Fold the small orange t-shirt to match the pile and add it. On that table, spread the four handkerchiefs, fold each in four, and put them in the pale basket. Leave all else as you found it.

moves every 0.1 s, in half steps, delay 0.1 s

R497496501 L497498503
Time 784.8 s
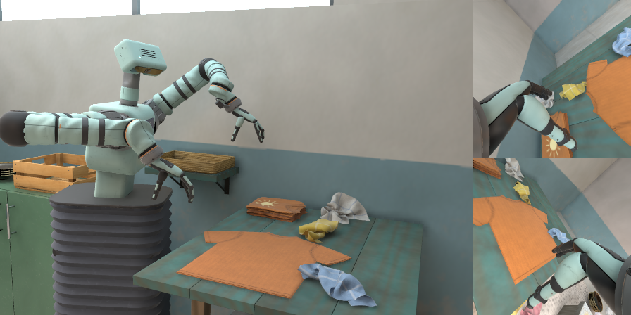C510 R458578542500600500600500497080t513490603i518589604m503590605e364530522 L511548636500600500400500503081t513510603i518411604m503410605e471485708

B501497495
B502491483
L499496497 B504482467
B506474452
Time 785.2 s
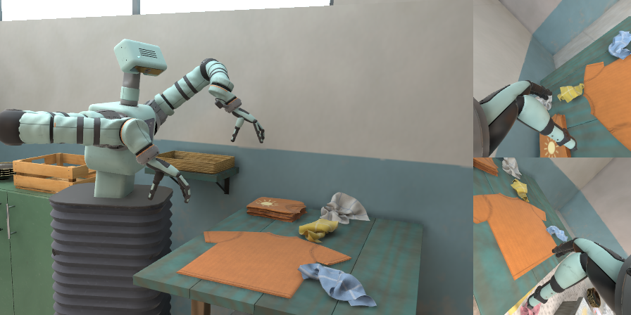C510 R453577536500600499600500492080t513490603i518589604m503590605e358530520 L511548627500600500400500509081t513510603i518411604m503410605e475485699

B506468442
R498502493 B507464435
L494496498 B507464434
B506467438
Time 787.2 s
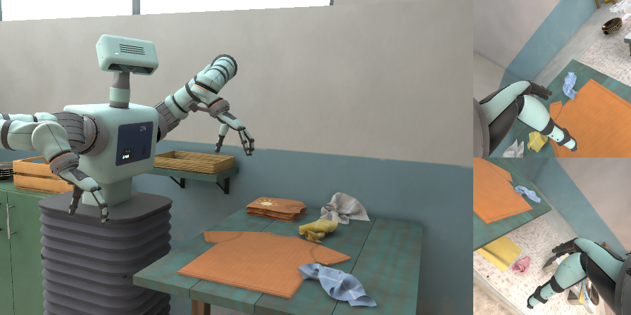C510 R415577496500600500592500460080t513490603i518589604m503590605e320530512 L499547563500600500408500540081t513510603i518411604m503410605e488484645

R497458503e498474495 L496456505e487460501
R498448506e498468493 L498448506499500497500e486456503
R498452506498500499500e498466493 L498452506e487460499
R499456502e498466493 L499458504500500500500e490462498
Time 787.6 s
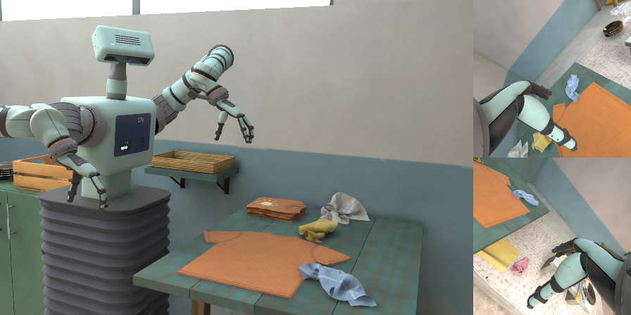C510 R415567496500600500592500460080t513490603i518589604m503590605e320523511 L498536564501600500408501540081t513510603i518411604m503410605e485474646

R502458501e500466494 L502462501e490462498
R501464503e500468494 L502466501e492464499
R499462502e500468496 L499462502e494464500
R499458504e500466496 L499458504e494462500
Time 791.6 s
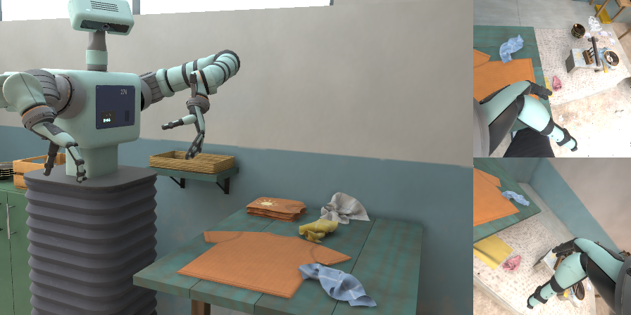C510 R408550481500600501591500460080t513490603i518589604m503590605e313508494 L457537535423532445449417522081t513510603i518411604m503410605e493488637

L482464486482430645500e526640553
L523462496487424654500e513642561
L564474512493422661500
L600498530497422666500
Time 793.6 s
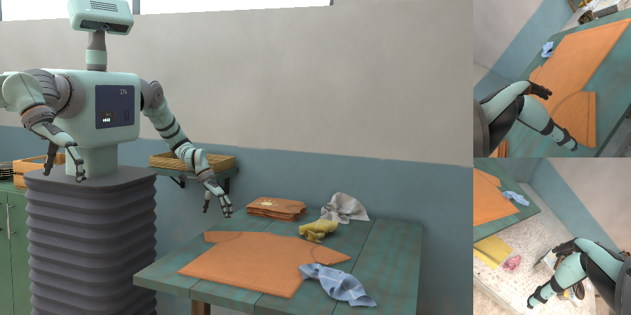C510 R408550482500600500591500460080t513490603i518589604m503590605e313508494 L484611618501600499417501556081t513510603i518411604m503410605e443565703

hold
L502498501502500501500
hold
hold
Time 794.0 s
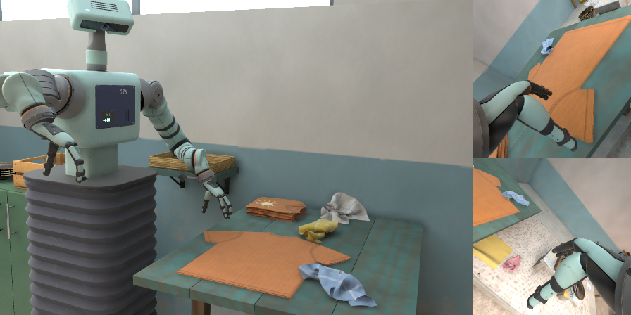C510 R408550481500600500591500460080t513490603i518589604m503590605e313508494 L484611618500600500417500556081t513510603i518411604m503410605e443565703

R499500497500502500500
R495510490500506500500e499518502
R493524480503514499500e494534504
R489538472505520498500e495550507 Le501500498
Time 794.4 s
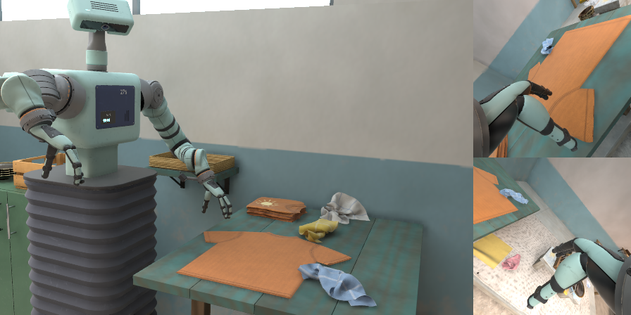C510 R407554479500600502589500454080t513490603i518589604m503590605e313511495 L484611618500600500417500556081t513510603i518411604m503410605e443565703

R489554468507522498500e498568510
R495574470508524501500e508582507
R505594483510526502500e520600510
R522610500512524502500e534610511
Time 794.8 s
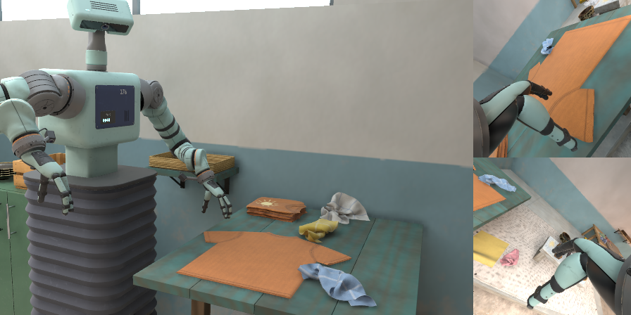C510 R406571473501600509579504439080t513490603i518589604m503590605e314530497 L484611618500600500417500556081t513510603i518411604m503410605e443565703

R543618521514518503500e552614510
R569622548513512505500e573618511
R593616575511504504500e591614514
R612600599507494505500
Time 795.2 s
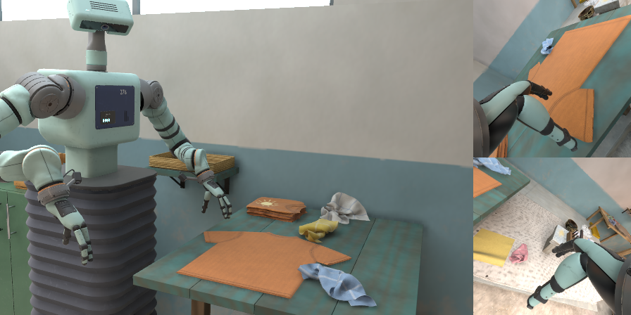C510 R420598483499598519573514433080t513490603i518589604m503590605e330555499 L484611618500600500417500556081t513510603i518411604m503410605e443565703

R623582621502486505500e620590517 L499498502
R624556632497482501500e625572521
R619532636490478498500e622554522
R609514633485474494500e618538522
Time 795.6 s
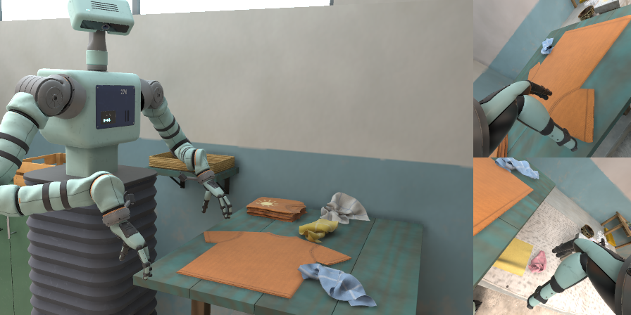C510 R447613511494598516580515442080t513490603i518589604m503590605e358572504 L484611618500600500417500556081t513510603i518411604m503410605e443565703

R592500622484474492500e605524522
R573490606485478490500e589512520
R553486583487482490500e571504517
R534486561490486492500e549502513
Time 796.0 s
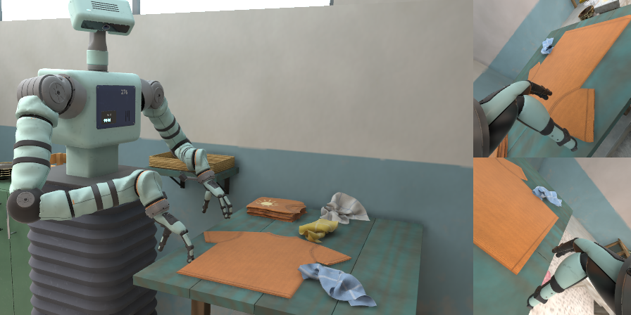C510 R465612534498600503590503456080t513490603i518589604m503590605e379575509 L484611619500600500417500556081t513510603i518411604m503410605e443565703

R517490534493492495500e528500506
R506492513499496497500e510500502
hold
hold
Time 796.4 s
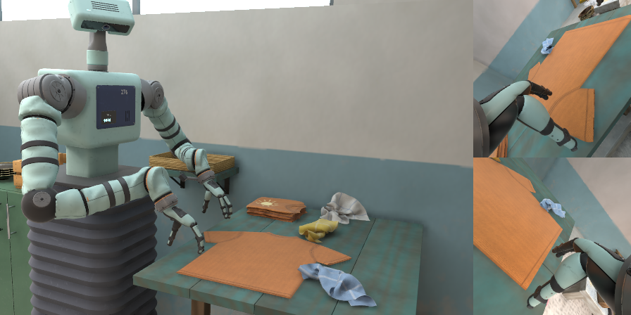C510 R468611538500600500591500460080t513490603i518589604m503590605e382576510 L484611619500600500417500556081t513510603i518411604m503410605e443565703

hold
hold
R496496499
hold
R496496500
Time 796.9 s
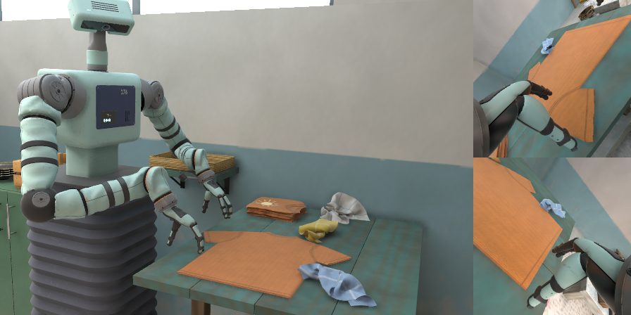C510 R467611538500600500591500460080t513490603i518589604m503590605e382575509 L484611619500600500417500556081t513510603i518411604m503410605e443565703

hold
hold
hold
R498500499t500505501i500495501m500495500 L497500501t500495501i500505501m500505500
R500504500t500510501i500490501m500489500 L497504501t500490501i500510501m500511500
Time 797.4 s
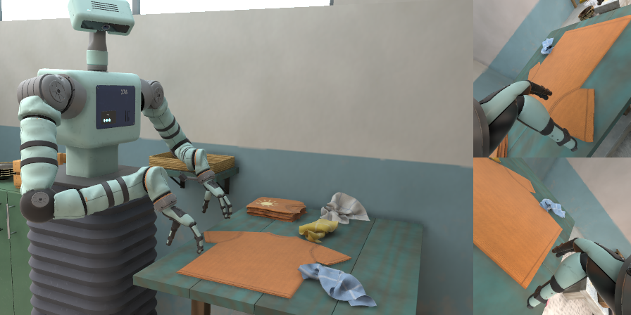C510 R467611538500600500591500460080t513490603i518589604m503589605e382576509 L484611619500600500417500556081t513510603i518411604m503411605e443565703

R500508500t500511501i500487501m500488500 L496508500t500489501i500512501m500512500
R500510500t500512500i500489500m500488500 L494510500t500488500i500512500m500512500
R498512499t500511500i500489500m500488500 L496512500t500489500i500511500m500512500
R500512500t500511500i500490500m500488500 L495512502t500489500i500511500m500512500
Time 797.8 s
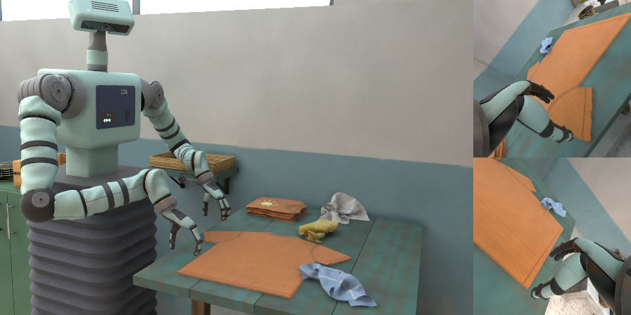C510 R467613538500600500591500460058t513504605i518574606m503575605e381576510 L484614619500600500417500556058t513496605i518427606m503425605e442566703

R500512500t500504500i500498500m500499500 L493512502t500496500i500502500m500501500
R500512500t501517498i500491499m500495499 L493512502t501483498i500509499m500505499
R500512500t500503500i500496500m500496500 L495512502t500497500i500504500m500504500
R499512502t500502500i500497500m500495500 L496512500t500498500i500503500
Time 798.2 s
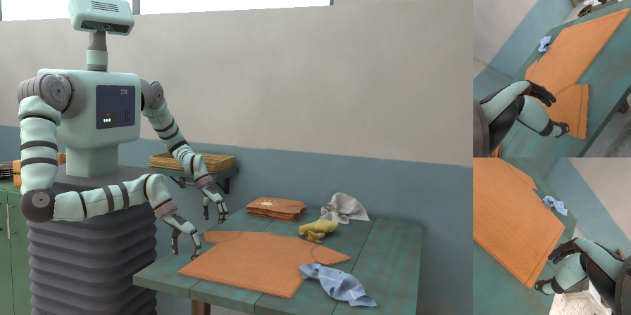C510 R468617538500600500591500460036t513517604i518564605m504567605e382576510 L483617619500600500417500556036t513483604i518436605m504433605e440567703

R500512500t500510498i500492498m500495499 L496512500t500491499i500507499m500504500
R500512500t500499500i500500499m500499500 L495512502t500501500i500499500m500501500
R500512500i500502500 L493510502i500498500
R500512500 L494510500
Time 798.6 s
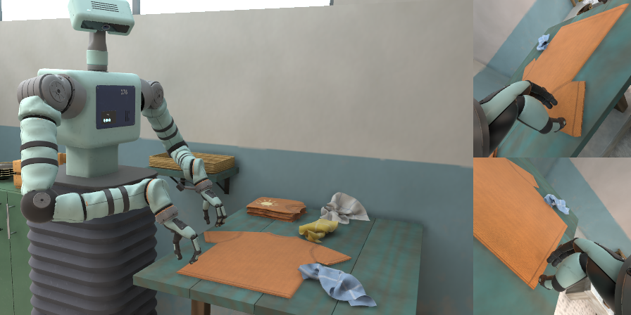C510 R468620538500600500591500460029t513520604i518560604m504562605e382576510 L482621619500600500417500556030t513481604i518439605m504437605e439567702

R500512500498500499500 L496512500
R500512500 L495512502
R499512502e503498497 L495512502
R499512502 L494512500
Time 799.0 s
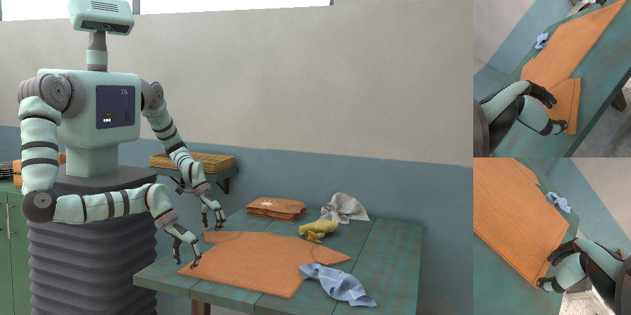C510 R468624538500600500591500460035t513516604i518563605m504563605e382576511 L481624620500600500417500556035t513484604i518437605m504437605e437568702

R500510500 L496508500
R498506499 L497504501
R498500499 L497502501
hold
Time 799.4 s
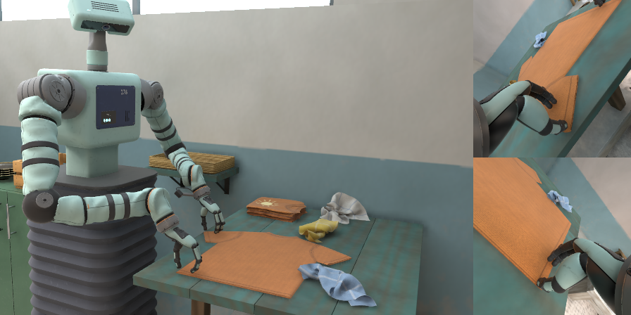C510 R469626538500600499591500460035t513516604i518563605m504563605e382576511 L481626620500600500417500556035t513484604i518437605m504437605e437568702

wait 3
L498496499
L496494499
hold
hold
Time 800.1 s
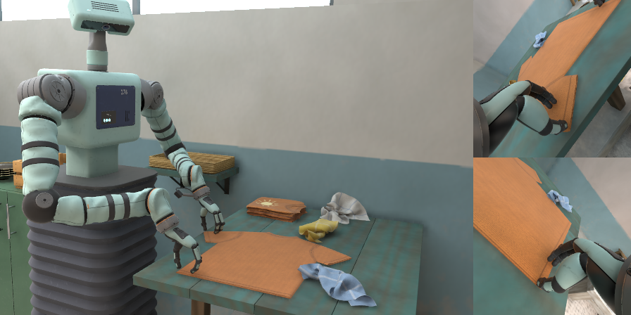C510 R469626538500600499591500460035t513516604i518563605m504563605e382576511 L480626620500600500417500556035t513484604i518437605m504437605e437569702

hold
R498500499
R497502501 L500500500
R499502502 L498502499
R500504500 L498504499
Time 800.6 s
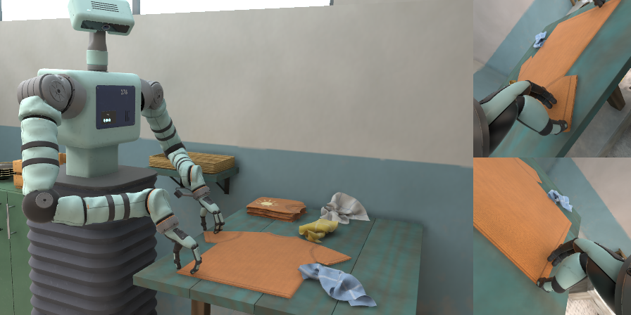C510 R469627539500600499591500460035t513516604i518563605m504563605e382576511 L480626620500600500417500556035t513484604i518437605m504437605e436569701

R498506499 L498506499
R497504501 L498506499
R497504501 L499504502
hold
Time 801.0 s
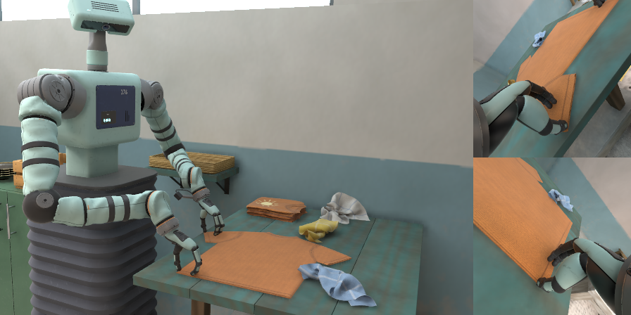C510 R469628539500600499591499460035t513516604i518563605m503563605e382576511 L480628620500600500417500556035t513485604i518437605m504437605e436569701

R500504500 L498502499
Ri500500501m500501501 Lt499500500
hold
Ri500501501
Rt500503500i500497500m500498500 Lt500498500i500502500m500502500
Rt500505500i500494500m500495500 L502502501t500495500i500505500m500505500
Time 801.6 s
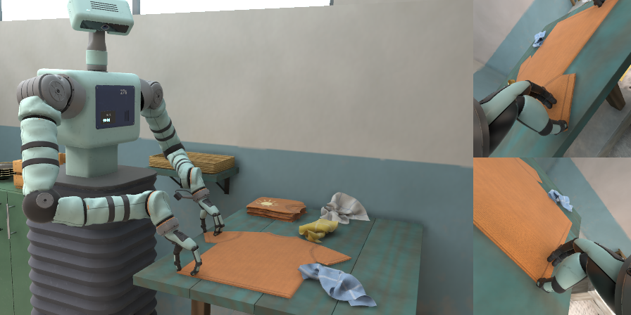C510 R469628539501600499591499460034t513516604i517562606m503562605e383576511 L480628620500600500417500556035t513484604i518437605m503437605e436569701

R503506499 L503502499
R503506497t500504500i500494499m500496500 L503500497i500505500m500504500
R501504498t500504500i501494499m500496500 L503500497t500496500i500505500m500504500
R501504498t500504500i501495500m500496500 L503500497t500496500i500505500m500504500
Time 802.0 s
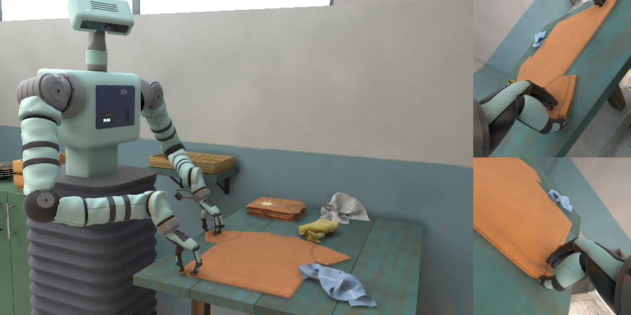C510 R470628538501600499591499460023t513520604i517556605m503557605e383576511 L481628619500600500417500556025t513480604i518442605m504443605e437569701

R503504497t500504500m500496500 L503500497t500496500i500505500m500504500
R503504497t500504500i500496500m500496501 L503500497t500496500i500505500m500504500
R503504499t500504500i500496500m500496501 L503500497t500496500i500505500m500504500
R503504497t500505500i500496500m500496500 L503500497t500496500i500505500m500504500
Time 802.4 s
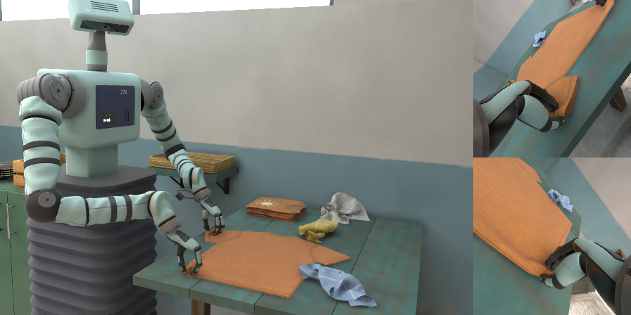C510 R471628538501600499591499459014t513524605i518551605m503551605e384576511 L482628618500600500417500556016t513476604i518448606m504447605e438570700

R503504497t500505500i500496500m500495500 L505500498t500495500i500506500m500504500
R503502497t500505500i500496500 L505500498t500495500i500506500m500504500
Rt500506500i500496501m500496501 L503500497t500495500i500506500m500504500e509496499
R501504498t500506499i500496500m500496500 Lt500495500i500507499m500504500
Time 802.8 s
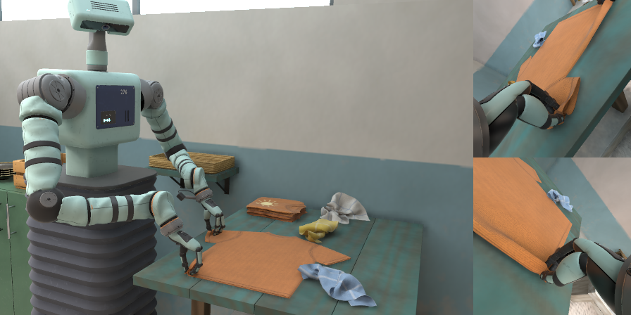C510 R472628537500600499591499460005t513529605i518546606m503546605e385576511 L483628618500600500417500556006t513471605i518454606m504453605e439569699

Rt500506499i500494499m500495500 Lt500495500i500507499m500504501
Ri500494499m500495500 Lt500494500i500507498m500504500
Rt500502499m500495500 Lt500493499m500505500
Rt501517494i499490496m500495497 Lt500497499i500503499m500506500
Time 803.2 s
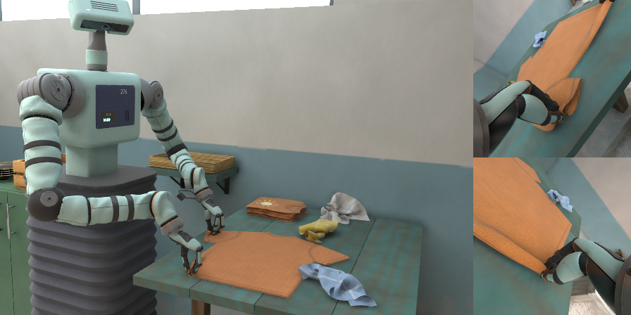C510 R472628537501600499591499460001t513528605i518543606m503542606e385576511 L483628618500600500417500556000t513469606i518458606m503457606e439569699

Rt503532485i498481490m501491494 Lt500495499m500502500
Rt505542475i497475485m501488492 Lt502480493i498513495m500505497
Lt504466484i496521489m501509494
Lt506458474i496528483m501512491
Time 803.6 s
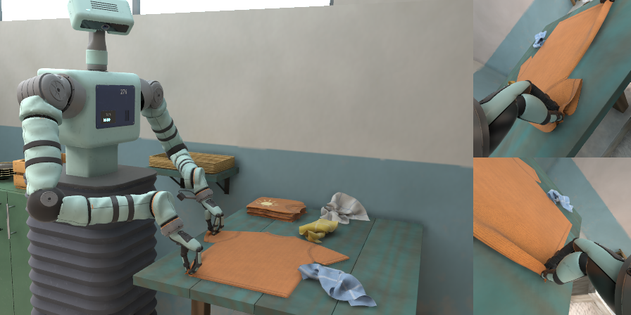C510 R472628537500600500591499460000t513530605i517542605m504541604e385576511 L483628618500600500417500556000t512468606i517458605m502459605e439569699

Lt507458474m502512492
hold
hold
R499500497501500503500 L500492500
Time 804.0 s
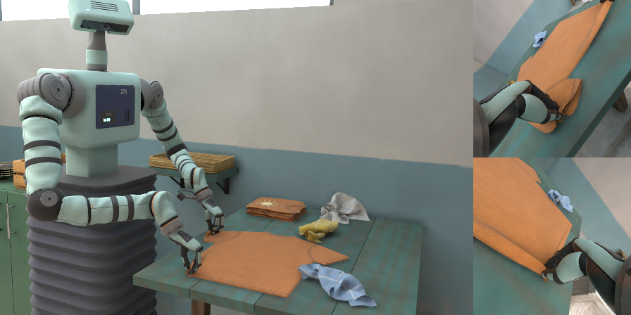C510 R472628537500600500592499460000t513530605i517542605m504541604e385576511 L483628618500600500417500556000t512466605i518459605m503459605e439569699

R499494497 L503480499502500501500
R501488496501500503500 L506470496503498503500
R501484496502500505500 L507462494502496505500
R501482496502500505500 L508458495502496505500
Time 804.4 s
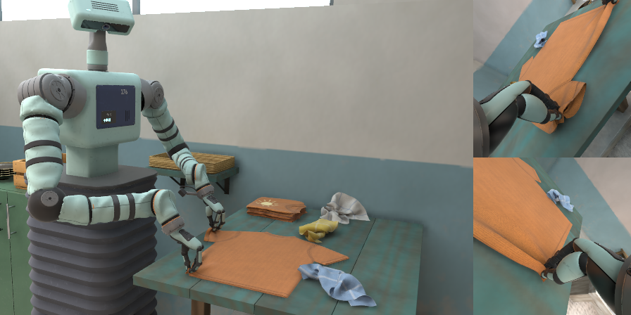C510 R472626537497600501591503460000t513530605i518542605m504541604e386575511 L484622617498600501416497554000t511466605i518459605m503459605e441569699

R503482497502500505500 L511460494502496505500
R503482497502500507500 L516462493504496506500
R505484498502500507500 L518464492504496506500
R506486496504500506500 L521466489504494506500
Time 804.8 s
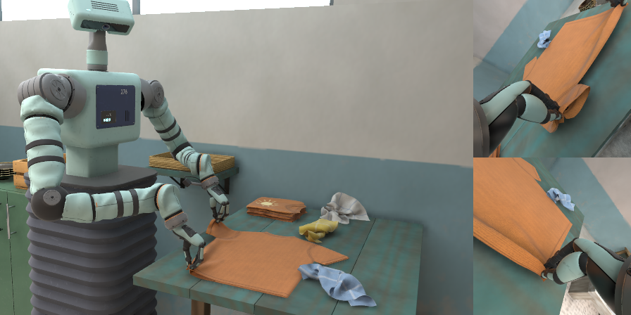C510 R473623536492600502591508460000t513530605i518542605m504541604e389574510 L488614616493600504415492551000t511466605i518459605m503459605e446568696

R506486496504500506500 L524466488504494506500
R508486495503500508500 L527468487504496506500
R508488495503500508500 L528472487504496506500
R508492497503500508500e519492495 L528476487503494508500
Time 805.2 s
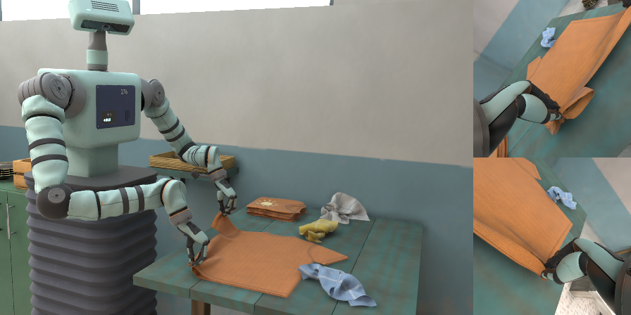C510 R475621535487599506591514460000t513530605i518542605m504541604e392573510 L494608613488599507413486548000t511466605i518459605m503459605e453568691

R508492495502500507500 L531478486503494508500
R508492495503500508500 L531482486504496506500
R508492495503500508500 L532484484504496506500
R509492493504500506500 L532484484503496508500
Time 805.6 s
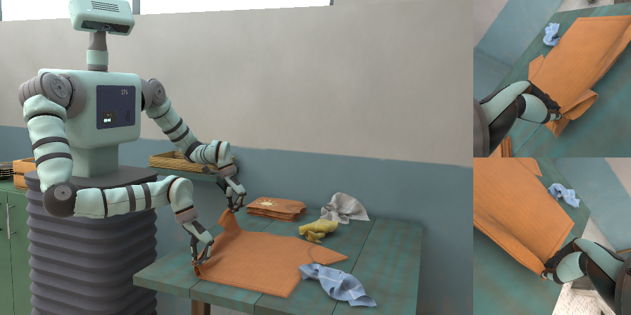C510 R478619534481598508590521461000t513530605i517542605m504541604e396572510 L501604610482598509412480544000t511466605i518459605m503459605e460567684

R509494493503500508500 L534484485503496508500
R511494494503500508500 L536486484503496508500
R511496494503500508500 L534490483504496506500
R510496495502500505500 L529492486504496506500
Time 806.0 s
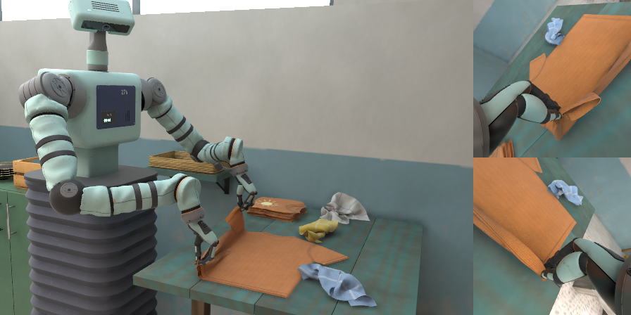C510 R480619533475596511588527461000t513530605i517542605m504541604e401570510 L509602606475596511413473540000t511466605i518459605m503459605e467565677

R506496496501502503500 L521494491
R501496498501502503500 L508496495500498500500
hold
hold
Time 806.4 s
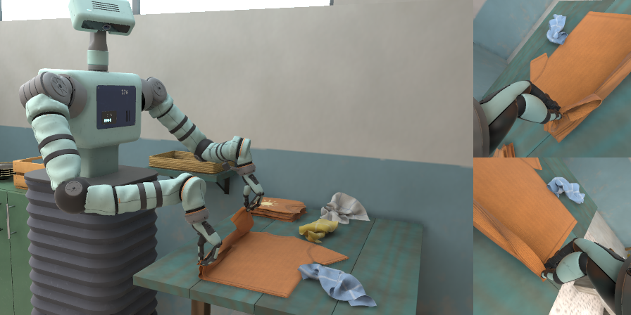C510 R481619532473596512587529461000t513530605i517542605m504541604e402569510 L512602605473596512413471539000t511466605i518459605m503459605e470564674

L497496501
hold
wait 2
R500498500501500503500 L506498496501500503500
R503498499 L516500493502498505500
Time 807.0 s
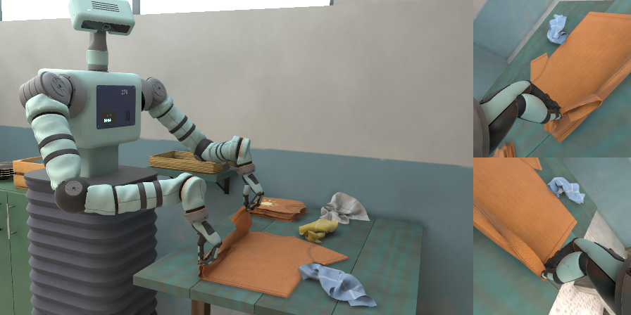C510 R481619532473596512587530461000t513530605i517542605m504541604e403569511 L512602605473596512413471539000t511466605i518459605m503459605e470563674

R506500496502500505500 L526504489502496505500
R506500496503500508500 L532508484503496508500
R506500496505500508500 L534510485503496508500
R508500497505500508500 L533510487503496508500
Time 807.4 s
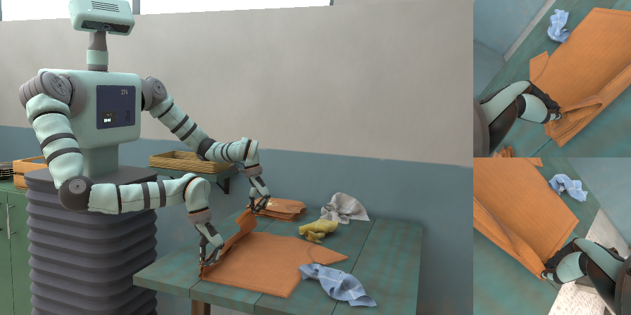C510 R483619532468594514586535462000t513530605i517542605m504541604e406568511 L519604602467594513414465536000t511466605i518459605m503459605e474561667

R508500497503500508500 L529512486503496508500
R506500496503500508500 L528514487503496508500
R505500498503500508500 L528516487502496507500
R505502498503500508500 L528518487502496505500
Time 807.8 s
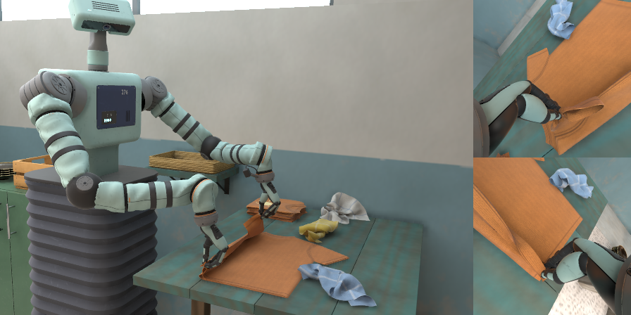C510 R484620531462591517583542463000t513530605i517542605m504541604e410566513 L526607599460591515415457532000t511466605i518459605m503459605e478558658

R506502496503500508500 L528522489504496506500
R506504496503500508500 L526526489503494508500
R506504496503500510500 L523526490503494508500
R506504496503500510500 L521526491503496508500
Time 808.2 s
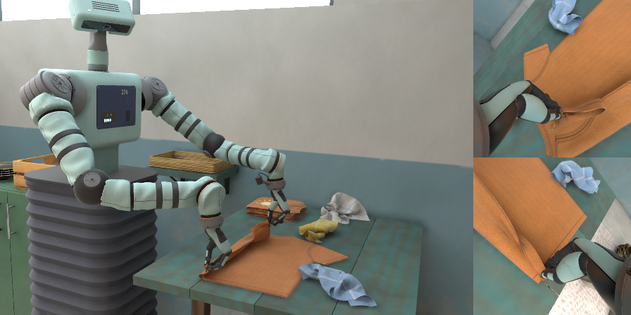C510 R486621530456588519580548464000t513530605i517542605m504541604e415564514 L532613596453587515417451528000t511466605i518459605m503459605e481554647

R506506496505500510500 L519530490503496510500
R505506498505500510500 L516530491503496510500
R504504500503500508500 L508520495502496505500
R501504498502500505500 L500506500e501454432
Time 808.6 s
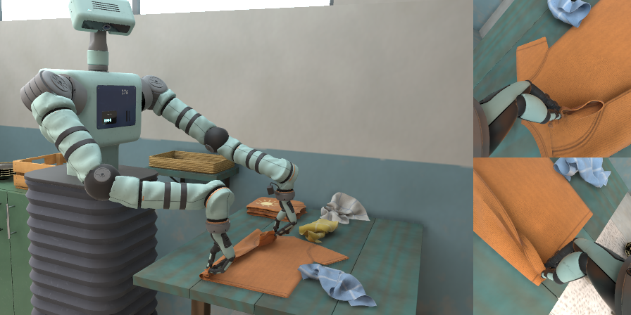C510 R488623530449583522576556466000t513530605i517542605m504541604e420561517 L537620594446583515421444524000t511465605i518459605m503459605e483544629

L497498503e498472461
R497496501
hold
hold
